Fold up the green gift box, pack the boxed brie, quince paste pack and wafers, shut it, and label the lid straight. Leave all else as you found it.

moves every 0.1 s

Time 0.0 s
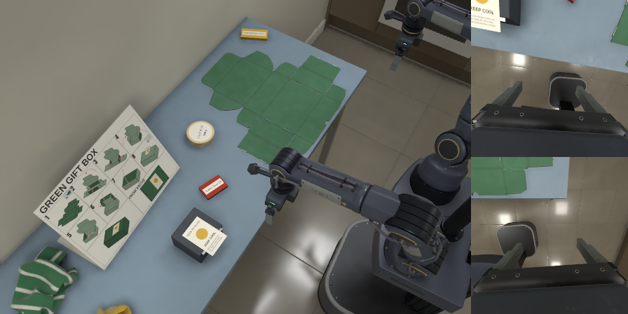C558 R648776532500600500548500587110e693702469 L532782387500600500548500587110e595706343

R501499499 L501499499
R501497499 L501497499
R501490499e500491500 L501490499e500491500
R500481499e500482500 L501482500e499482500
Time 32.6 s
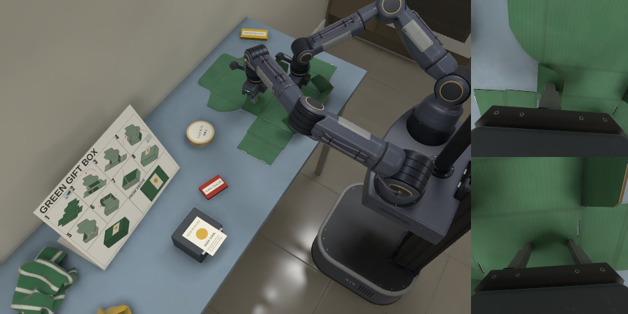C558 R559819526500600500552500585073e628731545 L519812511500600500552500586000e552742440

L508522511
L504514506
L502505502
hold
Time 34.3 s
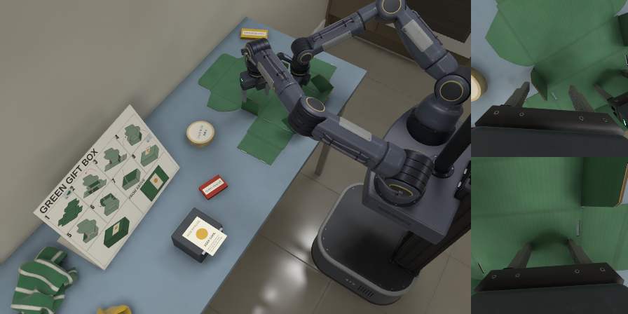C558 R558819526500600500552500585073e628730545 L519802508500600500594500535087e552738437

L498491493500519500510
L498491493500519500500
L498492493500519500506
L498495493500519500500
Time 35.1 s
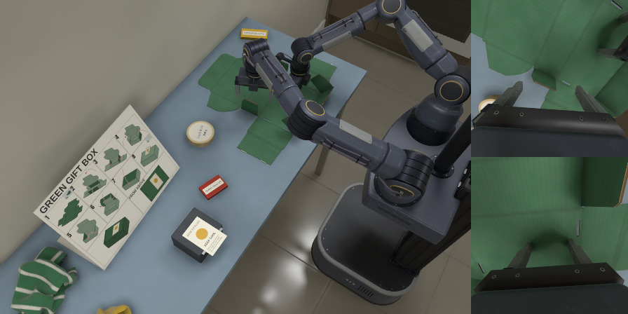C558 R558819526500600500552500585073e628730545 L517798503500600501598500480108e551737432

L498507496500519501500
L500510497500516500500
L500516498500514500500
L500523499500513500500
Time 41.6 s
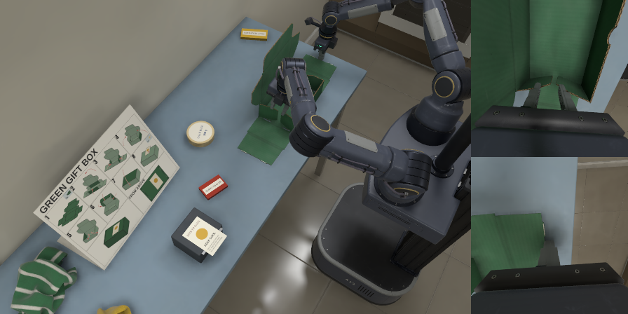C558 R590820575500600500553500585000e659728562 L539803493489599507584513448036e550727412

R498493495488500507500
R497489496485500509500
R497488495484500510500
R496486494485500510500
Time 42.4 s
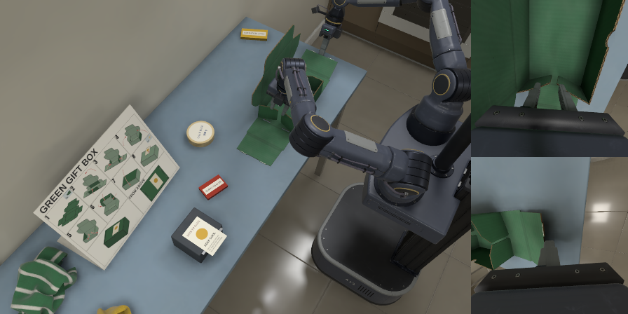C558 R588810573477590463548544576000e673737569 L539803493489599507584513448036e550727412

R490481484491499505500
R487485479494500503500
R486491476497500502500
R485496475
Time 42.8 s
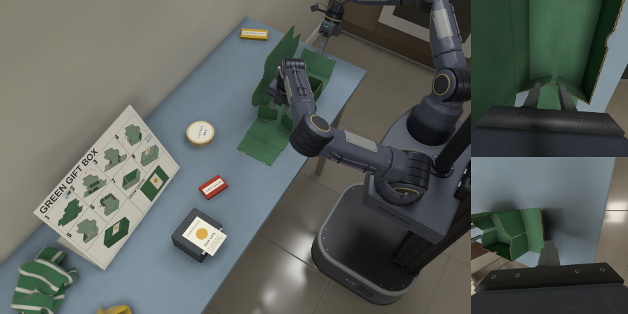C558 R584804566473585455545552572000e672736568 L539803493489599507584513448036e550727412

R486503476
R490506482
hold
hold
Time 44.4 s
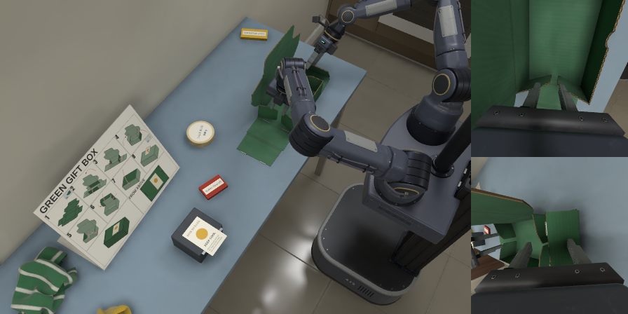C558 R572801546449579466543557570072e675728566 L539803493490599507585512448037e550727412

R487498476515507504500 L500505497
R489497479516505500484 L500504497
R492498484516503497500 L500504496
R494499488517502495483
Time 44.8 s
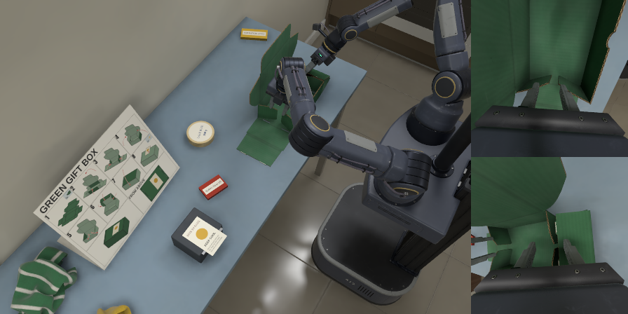C558 R567801537447584491548539579053e665711553 L539802493490599507584512448042e550727412

R495501491517501493500
R496502493517501492500
R497505495516501492500 L501505498
R498507497514501492495 Le497507500
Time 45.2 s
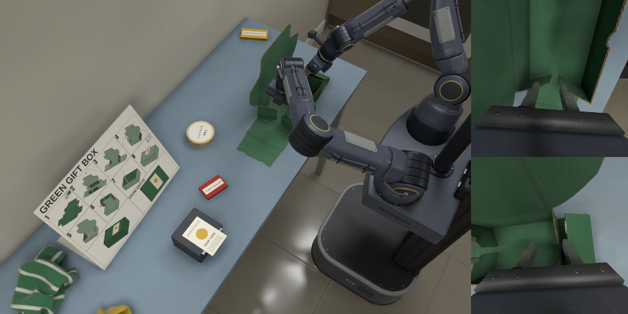C558 R565802534456589512552514584048e653702539 L539802493490599507584512448042e550727412

R499513498513500492500
R500518500511500494494
R501520500506500496500 L501506498
R501519501 L501508498
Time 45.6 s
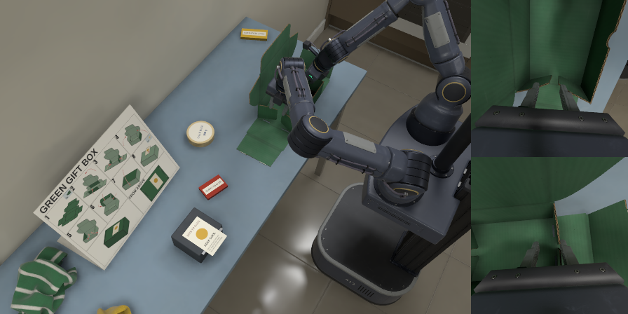C558 R565809534463590523552500585042e643703533 L539802493490599507584512448042e550728412

R502517502 L501509498
R503516503500500500484 L501510498
R503510504
R503505505500500500482
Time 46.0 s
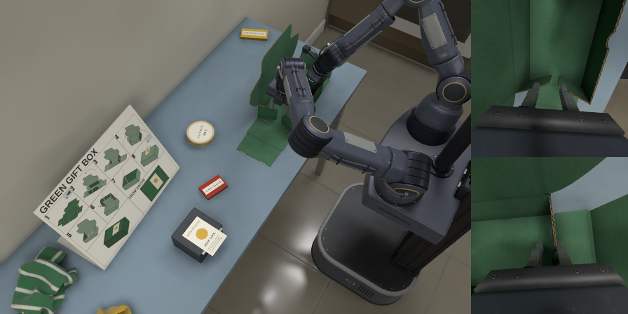C558 R565815535463590523552500585026e640705534 L539802493490599507584513448041e550728412

R504502506
R504502505
R503501503
hold
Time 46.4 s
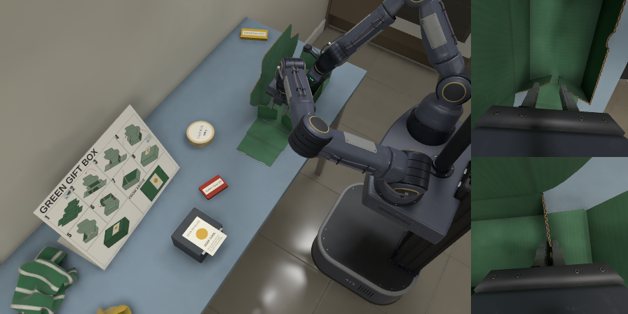C558 R567816538463590523552500585010e641706535 L539802493489599507584513448041e550728412

hold
R500499500500500500490
hold
hold
hold
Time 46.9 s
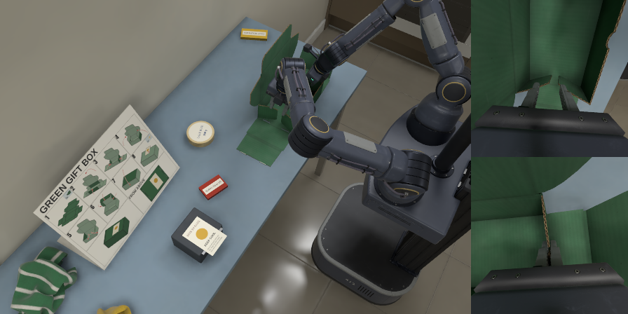C558 R567816538463590523553500585003e641705535 L539802493489599507584513448041e550728412

hold
hold
R501500500500500500519
hold
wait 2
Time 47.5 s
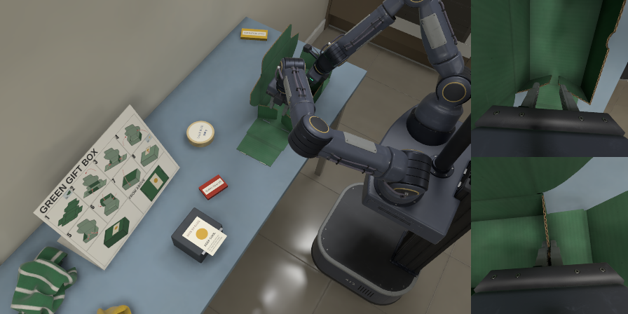C558 R567816538463590523553500585012e641705534 L539802493489599507584513448041e550728412

hold
hold
R500491500499500499500
R501478500497500495500
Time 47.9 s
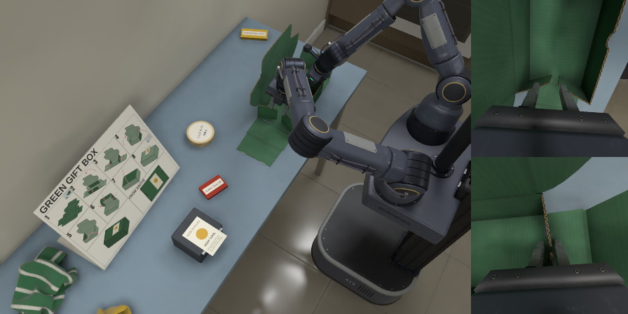C558 R567815538464590523553500585022e641705535 L539802493489599507584513448041e550728412

R501466499495500492500e519497512
R501459498494500490503e518498511
R505462504492500490500
R510470513489499491500
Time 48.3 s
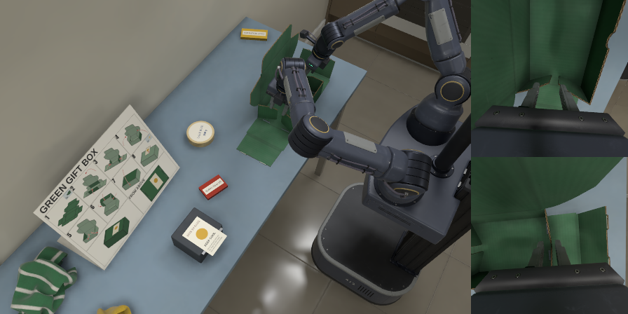C558 R568800538476596515553500585025e649704539 L539802493489599507584513448041e550728412

R516480525486498493500
R521490535483498494500
R524496540482499495500
R524498539483499496500
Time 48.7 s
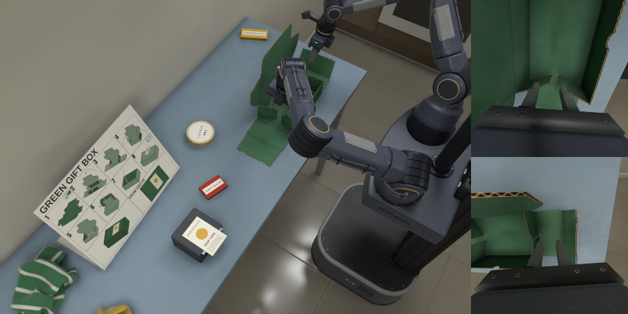C558 R574794549484599495552513585025e658709549 L539802493489599507584513448041e550728412

R520503532486499498500
R512513519489499501500
R505520507493499502500
R499523498497500502500e499516511
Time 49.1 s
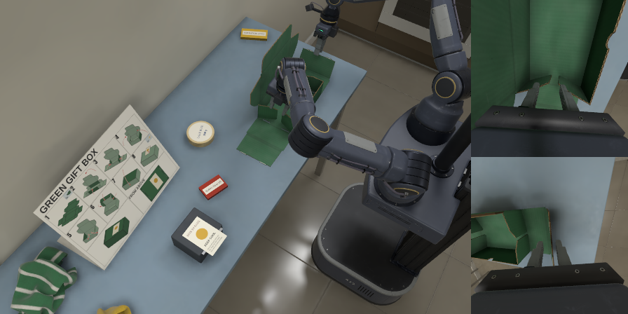C558 R581799561485596475550529581025e662716556 L539802493489599507584513448041e550728412

R497523493
R497523492
R497517494
hold
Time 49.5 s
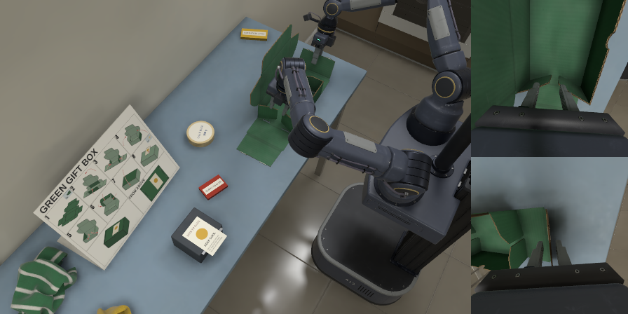C558 R580807559484595474550530581025e660721558 L539802493489599507584513448041e550728412

hold
R500499499
R500500499500500500475
hold
hold
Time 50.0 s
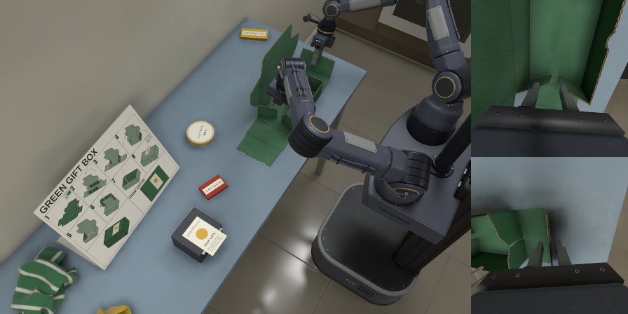C558 R580808558484595474550530581025e660721559 L539802493489599507584513448041e550728412

hold
hold
hold
hold
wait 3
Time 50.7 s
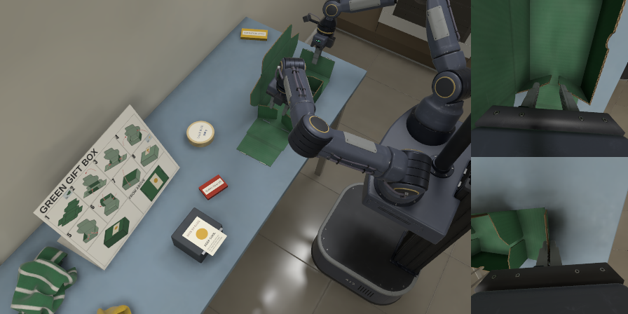C558 R580808558484595474550531581002e660721559 L539802493489599507584513448041e550728412

R499496497507500495500
R497493494513500491500
R496491492516500490500
R496490492516499490500
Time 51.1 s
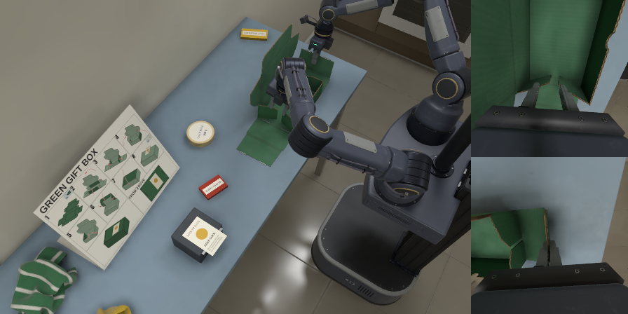C558 R579807557491599486552516584002e653716553 L539802493489599507584513448041e550728412

R496490492515499490500
R495488491515500491500
R494486490513500492500
R494485489512500493500
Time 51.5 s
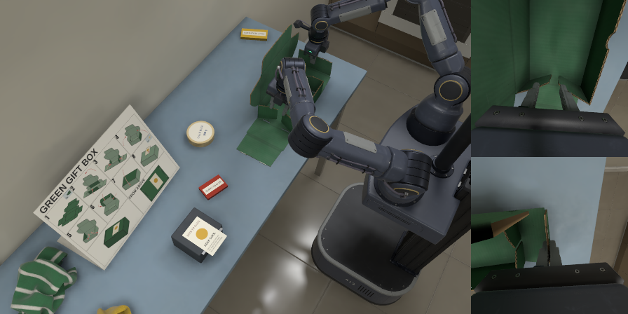C558 R577801553507599511552487584002e644711543 L539802493490599507584513448042e550728412

R493484487508500495500
R492483485505500497500
R491484485
R490485484
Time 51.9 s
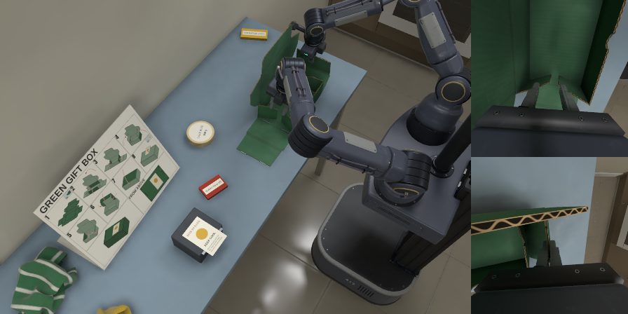C558 R574795548513597520551476582002e639709537 L539802493490599507584513448041e550728412

R490486483e495501496
R490489483498500501500
R490491482
R491493484498500501500
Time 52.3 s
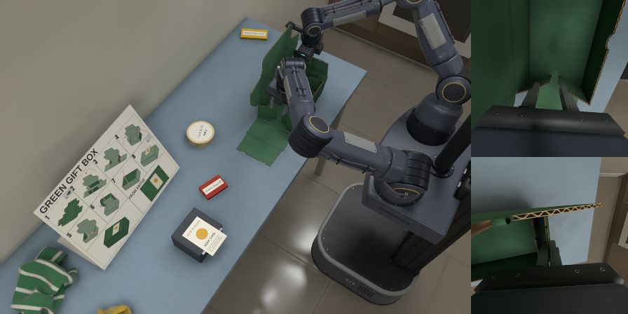C558 R570790542512597519552477583002e637709535 L539802493489599507584513448041e550728412

R494496489
hold
hold
R500499499
R500499501499500500510
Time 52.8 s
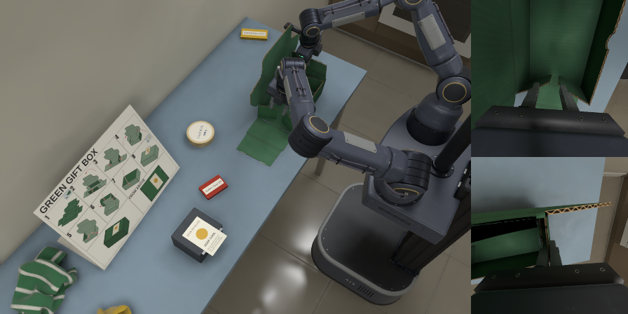C558 R568789539511598518552478583002e636709534 L539802493489599507584513448041e550728412

R504499508497499501508
R509498518495499503511
R513493524490500506500
R516489526485500509500
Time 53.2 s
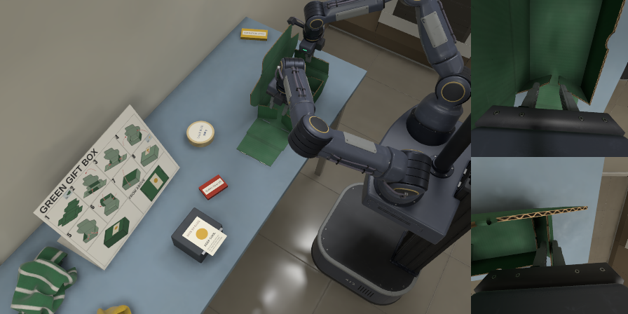C558 R571788545507599511552487585010e642708538 L539802493490599507584513448041e550728412

R519489529479500512500
R520492532475500515490
R519497532475500515500
R516503527479500513500
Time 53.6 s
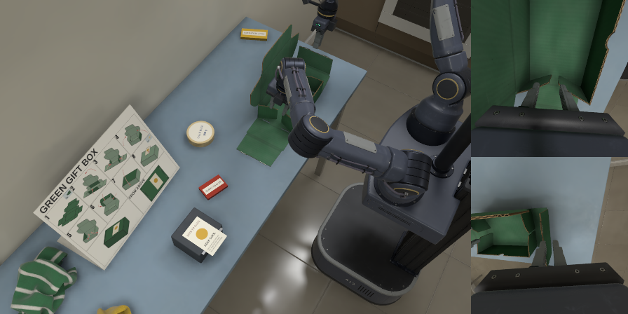C558 R578785557490598483551520584013e660710551 L539802493489599507584513448041e550728412

R510503516488500508500
hold
hold
hold
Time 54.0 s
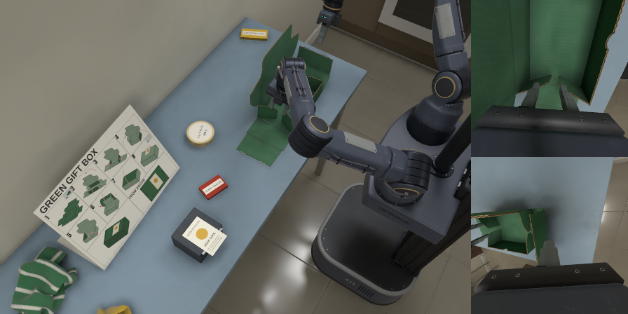C558 R581786563480593468548537580000e664713555 L539802493489599507584513448041e550728412

hold
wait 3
R499500498499500500500
hold
hold
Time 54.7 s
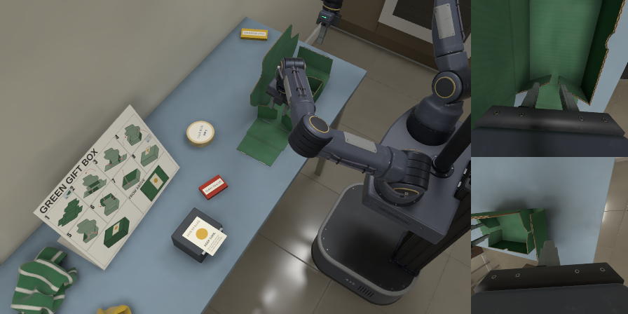C558 R581786562481593468548538579000e664714555 L539802493489599507584513448041e550728412

hold
R499512496497500502517
R498524493493501504530e504518514
R498531492491501506500
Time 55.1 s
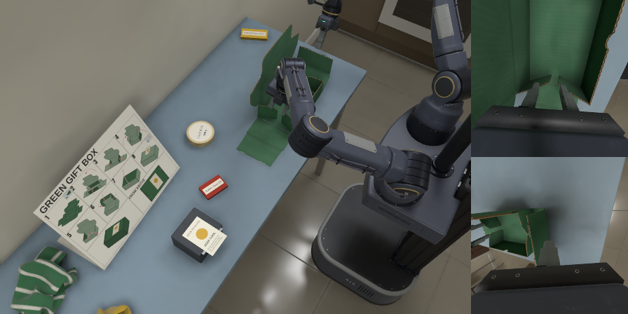C558 R580793561477590462547544576000e665717557 L539802493490599507584513448041e550728412

R497531492490500507540
R495529489490500507540
R493524487490500506540
R492517484491500506500
